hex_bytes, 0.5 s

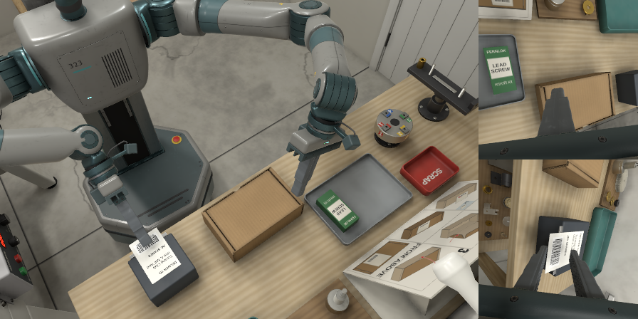R -259 893 349, 44 67 -60, 39 -74 -54, 42. L 106 848 446, -23 90 -36, -75 -40 -53, 0. Base. Camera 983, -3 85 53, 100 4 0

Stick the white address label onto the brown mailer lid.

7FF8707C78107FB7F4EC68067FE805800800800FFF800800800
